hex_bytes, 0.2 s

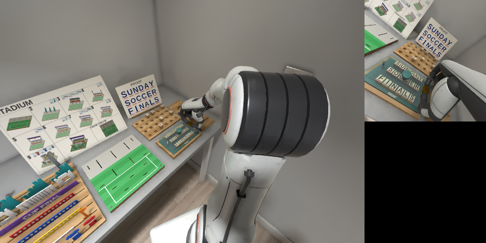R 43 595 582, 0 100 -1, -72 1 70, 13, tips 24 42 155, 26 90 156, 9 63 99, -14 58 89, -30 58 79. Camera 637, 0 70 72, 100 0 0

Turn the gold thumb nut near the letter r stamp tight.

7FF800800800800800DF97B17FA80084E7FA800800800800800800800800800800
